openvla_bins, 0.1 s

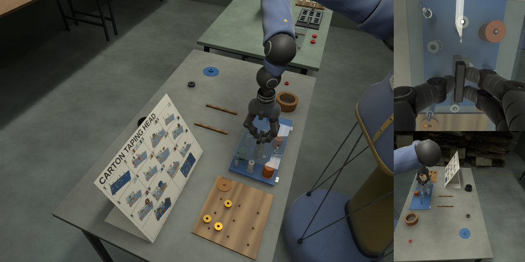R 243 17 1054, 7 71 70, 91 24 -33, 8, tips 0 -16 175, 15 15 178, -15 15 177. Base. Camera 903, 0 -69 -73

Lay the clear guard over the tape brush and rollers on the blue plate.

128 131 131 128 128 128 0 128 128 128 128 128 128 128 128 128 128 128 128
